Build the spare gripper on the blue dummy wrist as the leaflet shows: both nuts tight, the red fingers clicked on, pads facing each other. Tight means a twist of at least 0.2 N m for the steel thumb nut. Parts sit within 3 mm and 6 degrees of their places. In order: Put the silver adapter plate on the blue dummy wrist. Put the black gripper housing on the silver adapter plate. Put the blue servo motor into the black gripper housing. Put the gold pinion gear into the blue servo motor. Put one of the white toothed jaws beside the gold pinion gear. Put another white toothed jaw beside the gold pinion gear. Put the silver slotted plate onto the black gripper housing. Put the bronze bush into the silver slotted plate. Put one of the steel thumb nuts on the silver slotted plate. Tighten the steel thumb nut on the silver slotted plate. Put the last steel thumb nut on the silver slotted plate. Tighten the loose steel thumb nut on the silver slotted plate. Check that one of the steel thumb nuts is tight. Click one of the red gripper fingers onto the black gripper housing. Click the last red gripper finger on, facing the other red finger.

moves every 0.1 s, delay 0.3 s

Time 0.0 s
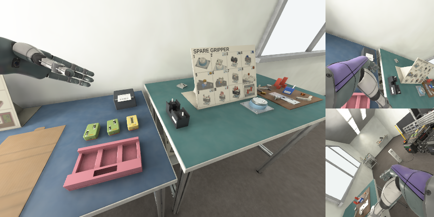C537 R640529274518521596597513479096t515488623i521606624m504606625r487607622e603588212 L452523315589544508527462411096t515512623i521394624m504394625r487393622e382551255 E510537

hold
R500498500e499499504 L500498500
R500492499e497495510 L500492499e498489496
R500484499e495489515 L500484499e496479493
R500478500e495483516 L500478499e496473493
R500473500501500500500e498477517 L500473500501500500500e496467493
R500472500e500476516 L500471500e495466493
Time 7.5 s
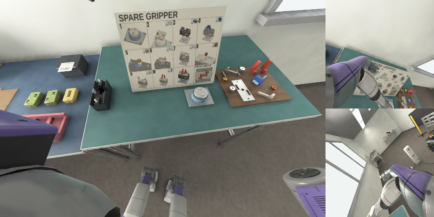C561 R645521275527521594595513470096t515488623i521606624m504606625r487607622e596582237 L463515332590544500518463409096t515512623i521394624m504394625r487393622e383536271 E515561

B551480512
B543483510
B531488508
B515494504
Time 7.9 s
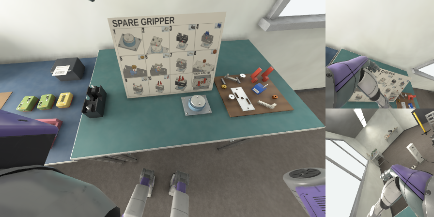C561 R645520274527521594595513470096t515488623i521606624m504606625r487607622e596582237 L463515332590544500518463409096t515512623i521394624m504394625r487393622e383536271 E515561

hold
hold
hold
hold
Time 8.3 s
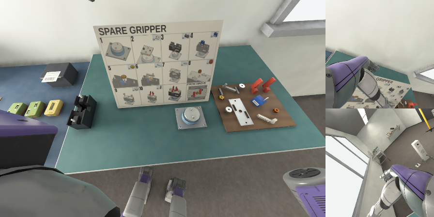C561 R645521275527521594595513470096t515488623i521606624m504606625r487607622e596582236 L463515332590544500518462409096t515512623i521394624m504394625r487393622e382536270 E515561

hold
hold
hold
hold
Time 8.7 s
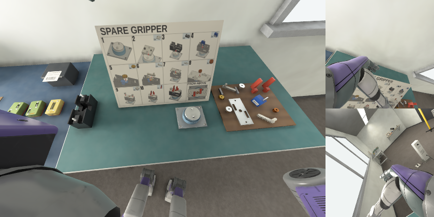C561 R645520274527521594595513470096t515488623i521606624m504606625r487607622e596582237 L463515332590544500518463409096t515512623i521394624m504394625r487393622e383536271 E515561

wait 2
Li501500500r500505501
Lm501500500r500528499
Li502500500m502500500r501560478
Lr502558452
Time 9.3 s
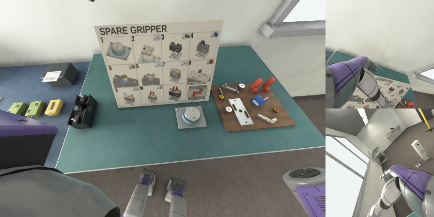C561 R645521274527521594595513470096t515488623i521606624m504606625r487607622e596582237 L463515332590544500518463409096t515512623i521394624m504394625r487393622e383536271 E515561

Lr505533448
Lr502508471
Lr500501491
Lr500499496
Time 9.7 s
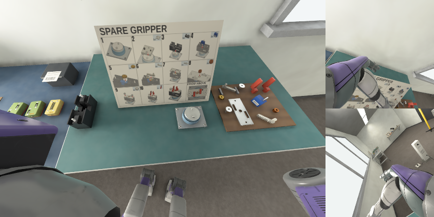C561 R645521274527521594595513470096t515488623i521606624m504606625r487607622e596582237 L463515332590544500518463409096t515512623i523395624m506394625r488453599e383536271 E515561

R499501501499498500500 L499501503500501501500t500496501i500507501m500504500
R495505503495491500500 L496503511500505504500t500490501i500513501m500510500
R492508504492486500500 L494505519500509506500t500489501i501514501m500512500
R492508505491484500500e510496484 L491506523500509507500t500488500i501504500m500512500e492430477
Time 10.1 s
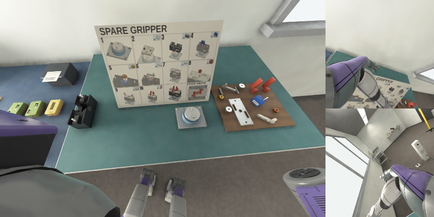C561 R645521274527521594595513470096t515488623i521606624m504606625r487607622e596582237 L463515332590544500518463409096t515512623i523394624m506394625r490461568e383536271 E515561

R492508505491484499500e512496474 L487507526501509508500t500495500i500504500m500505500e501422481
R492508504492485499500e512496470 L488509530502511509500i499500500m501500500e512435500
R492509505492485498500e511496470 L489510533503512510500t500491501i500506500m500504500r500500499
R491510508491482497500e512493466 L488516539504515512500t500498500i500499500m500501500r500501500
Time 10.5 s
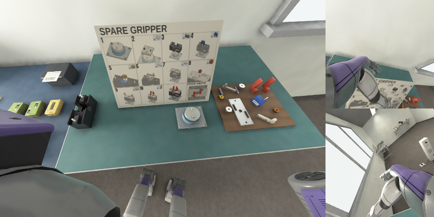C561 R642524276511530595598511485096t515488623i521606624m504606625r487607622e599581233 L460517338586550491512463408077t515500624i524409626m506407625r490460566e380519266 E515561

R489511508489479496500e513489460 L486521545505519514500t500491500i500503500m500504500r500500499
R487512509488477495500e513486461 L487529548506521515500t500503500i500499500m501500500r500500501
R486513510488476493500e510487474 L489535547508523516500t500503500m501500500
R485514511489475491500 L491542543510523515500m500499500e535511549
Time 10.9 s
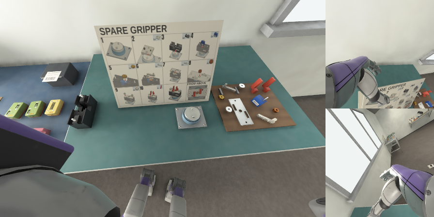C561 R638528278490541591599508507096t515488623i521606624m504606625r487607622e603579220 L454522351575563478500468405067t515493625i524412626m506410625r490460566e387497271 E515561

R485514511490474490500 L492547540512523515500e532521544
R484514511491474490500 L494553534513523514500e527529538
R484513510492475489500 L498555526514523513500e521529528
R483514511493475487500 L501560520515523512500e516529522
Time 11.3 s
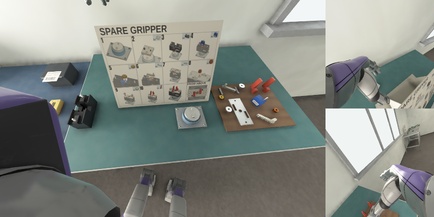C561 R631534282467558574592502539096t515488623i521606624m504606625r487607622e608574209 L449536370550580465475475407069t515495625i524411626m507411625r490460566e403495292 E515561

R483515511494475487500 L504561515516523511500
R483514510496475487500 L506559509516522509500
R483514510498475487500 L507558504517522508500
R482515511499475486500 L508554500516521506500
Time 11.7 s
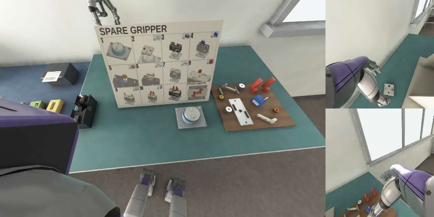C561 R624540286454573551571495570096t515488623i521606624m504606625r487607622e610571209 L447560382522593469448485416070t515496625i524411626m506410625r490460566e413507305 E515561

R482515511500475485500 L508546498514518504500
R482515510502475486500 L507536497511514503500
R481515509503474486500 L506529497509511502500
R481515509504475487500 L504518498506507500500
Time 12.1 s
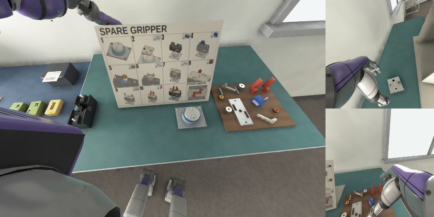C561 R617547289455584531540488591096t515488623i521606624m504606625r487607622e612568209 L449584385504599487425495434070t515496625i524411626m506410625r490460566e414518307 E515561

R481515509506475487500
R481515509507475488500 L500501500
R482516508508474488500e495508512
R482516508510475489500
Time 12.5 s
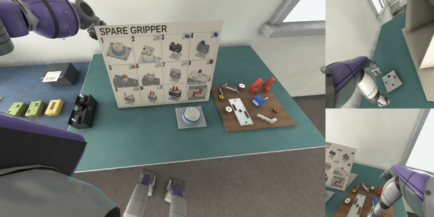C561 R609553293464591518501481598096t515488623i521606624m504606625r487607622e613568212 L452596384500600500415500447070t515496625i524411626m506410625r490460566e413524307 E515561

R482516508511475491500
R483515508511476492500
R484514507511477493500
R489510505508484496500
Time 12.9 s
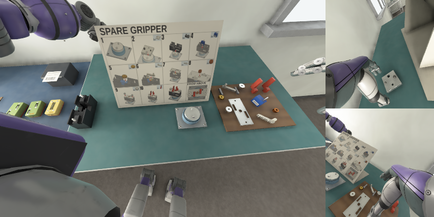C561 R602560296473595518462473588096t515488623i521606624m504606625r487607622e610571216 L452597384501600500415501447070t515496625i524411626m506410625r490460566e413524307 E515561

R494505503504492498500
hold
hold
L501502499
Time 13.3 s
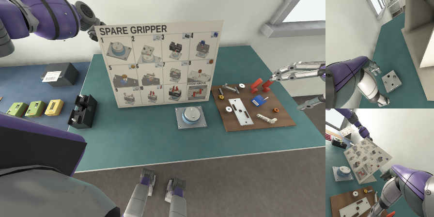C561 R595566300476594524435466568096t515488623i521606624m504606625r487607622e608574220 L452597384501600500415501447070t515496625i524411626m506410625r490460566e413524307 E515561

L508507496
L514514493500500501500
L515519494
L511520496t500499500i500501500m500503500
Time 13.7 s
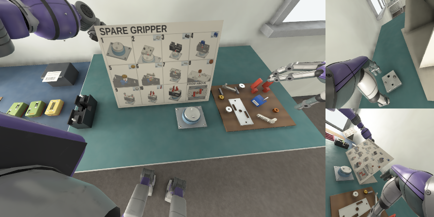C561 R595566300476594524433466566096t515488623i521606624m504606625r487607622e608574220 L452597384501600500415501447070t515496625i524411626m506410625r490460566e413524307 E515561

L506517498t500496500i500504500m500505500
L502513499m500505500
Lt500496500i500504500
Lt500499500i500501500r500500499
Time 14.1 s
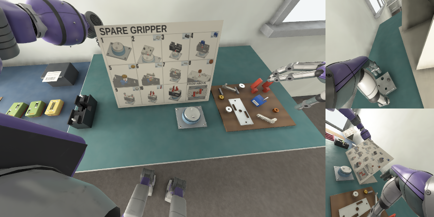C561 R595566300476594524433466566096t515488623i521606624m504606625r487607622e608574220 L457604382500600500415500447070t515496625i524411626m506411625r490460566e414526308 E515561

Lt500492500i500503500m500504500r500500498
R500500500 Lt501485499i500507500m500508499r500500497
Lt501482498i499508499m500509498r500500497
Lt501482498i499509499m500509499r500500497
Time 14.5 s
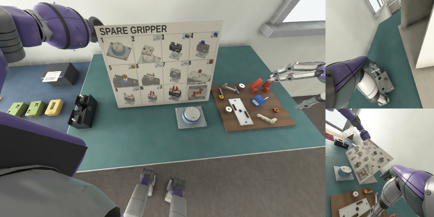C561 R595566300476594524433466566096t515488623i521606624m504606625r487607622e608574220 L458607382500600501415500447062t515493625i524415626m506415625r490460566e414528308 E515561

Lt500484498i499510499m500511498r500500497
Li500509499r500500497
Lt500483497r500500497
Lr500499497
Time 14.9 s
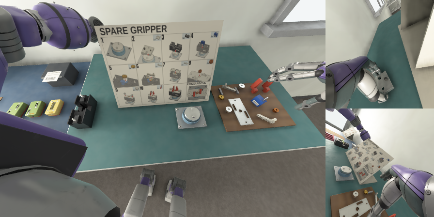C561 R595566300476594524433466566096t515488623i521606624m504606625r487607622e608574220 L457606382500600500415500447051t516486624i523419625m507420625r490460562e414528308 E515561

L499499499e500495500
L497494499
L488488500r500499498
L476483501
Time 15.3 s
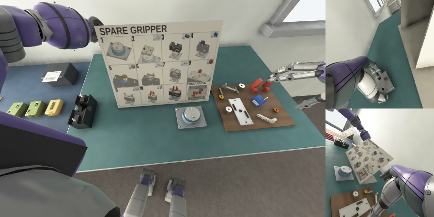C561 R595566300476594524433466566096t515488623i521606624m504606625r487607622e608574220 L458607382500600500415500447051t515486624i524420625m507421625r490459558e415528308 E515561

L462477501
L455473500
L448470496
L448469490
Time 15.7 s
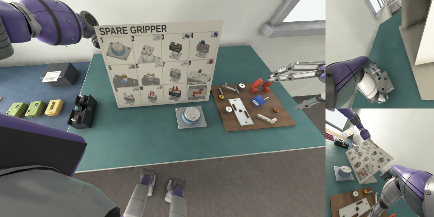C561 R595566300476594524433466566096t515488623i521606624m504606625r487607622e608574220 L451601382500600500415500447051t515486624i524420625m507421625r490458556e412525307 E515561

L452469477
L460470463t502482497m499510498r499499500
L475477449499505500500
L489483441499512500500
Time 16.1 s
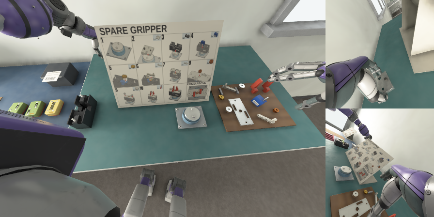C561 R595566300476594524433466566096t515488623i521606624m504606625r487607622e608574220 L430589379500600501415500447051t515486624i524421625m507421625r490458556e403522300 E515561

L500489437499517500500
L507492436499519500500
L512494436499520500500
L515495435499520500500
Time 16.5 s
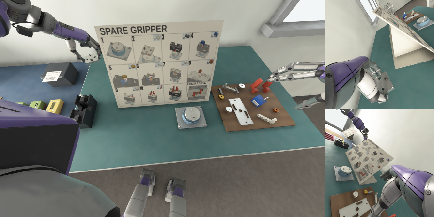C561 R595566300476594524433466566096t515488623i521606624m504606625r487607622e608574220 L420580357500600501410500457051t516486624i524420625m506421625r489457556e387520281 E515561

L520495437499520500500
L526495439499520500500e494517470
L533496444499520500500e497509480
L539498448499520500500
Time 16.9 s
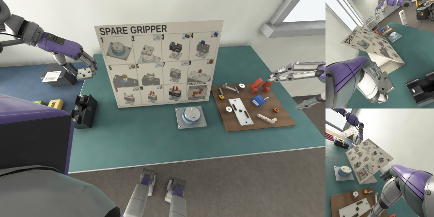C561 R595566300476594524433466566096t515488623i521606624m504606625r487607622e608574220 L425577331500600501401500483051t516486624i524420625m506421625r489457556e379529262 E515561

L541499457498519499500
L541499465498517499500
L537499475499513500500t500482498
L531500482499510500500
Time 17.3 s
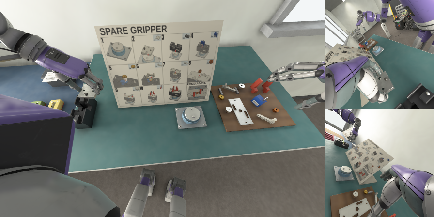C561 R595566300476594524433466566096t515488623i521606624m504606625r487607622e608574220 L439576309499600502401499511051t516486624i524420625m506421625r489457556e377535253 E515561

L519500490499506499500
hold
hold
hold
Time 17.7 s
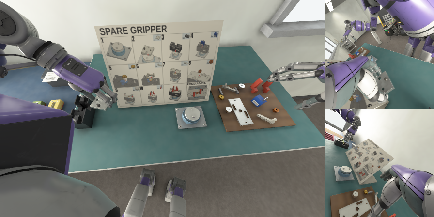C561 R595566300476594524433466566096t515488623i521606624m504606625r487607622e608574220 L453576299499600500404499528051t515487624i524420625m506421625r489457556e378532258 E515561

hold
hold
Le501506500
Le501511500
Le502512501
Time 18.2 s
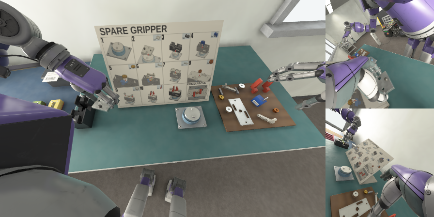C561 R595566300476594524433466566096t515488623i521606624m504606625r487607622e608574220 L453576299500600500404500529051t515487624i524420625m506421625r489457556e378531259 E515561

Le502512501
Le503515501
Le503518500
Le505519502
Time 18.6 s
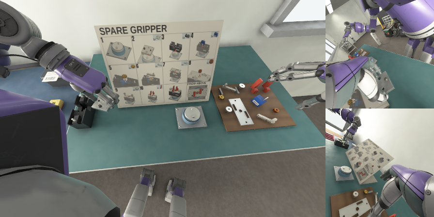C561 R595566300476594524433466566096t515488623i521606624m504606625r487607622e608574220 L453576299500600500404500529051t515487624i524420625m506421625r489457556e378534259 E515561

Le506524502
Le508528502
L500500500e511531503
Le514534504
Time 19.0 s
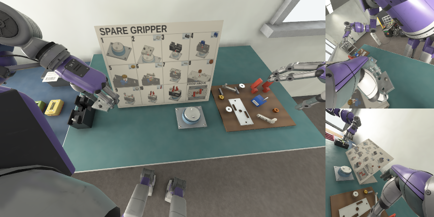C561 R595566300476594524433466566096t515488623i521606624m504606625r487607622e608574220 L453576299500600500404500529051t515487624i524420625m506421625r489457556e380542259 E515561

Le512527504
hold
hold
L502500500500502501500
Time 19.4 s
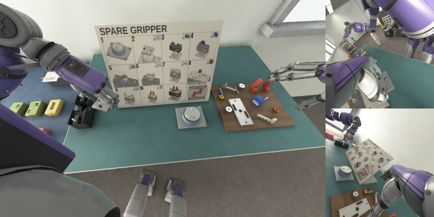C561 R595566300476594524433466566096t515488623i521606624m504606625r487607622e608574220 L453576299501600500404501529051t515487624i524420625m506421625r489457556e384555260 E515561

L515500500500507500500
L529501501500512500500e505485531
L536502501500515500500e516499539
L537502501500515499500e529518541
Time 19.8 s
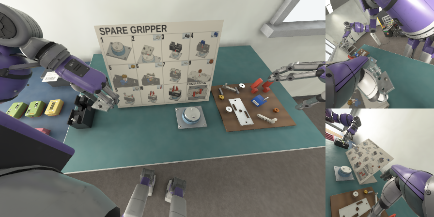C561 R595566300476594524433466566096t515488623i521606624m504606625r487607622e608574220 L454576299500600500404500530051t515487624i524420625m506421625r489457556e386557261 E515561

L540502500500517499500e541528543
L550502500500521500500e555529549
L558503501501525500500e561515552
L564505501500527500500e563502552
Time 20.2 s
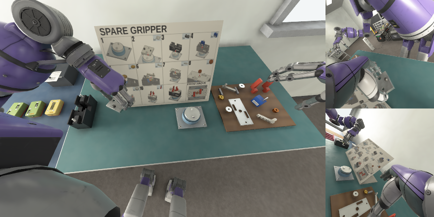C561 R595566300476594524433466566096t515488623i521606624m504606625r487607622e608574220 L467577299500600500412500547051t515487624i524421625m506421625r489457556e392557276 E515561

L564506501500527499500e563493546
L562508500500527499500e563489538
L562510500500527499500e566486531
L559512501500525499500e565486522
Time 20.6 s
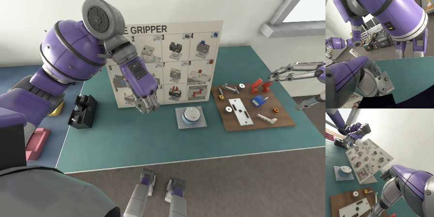C561 R595566300476594524433466566096t515488623i521606624m504606625r487607622e608574220 L490579299499600499433500575051t515487624i524421625m506421625r489457556e417564297 E515561

L555514501501524499500e561486515
L545516500501520499500e551487508
L536518500500517499500e541492502
L524519501500511498500e527495500
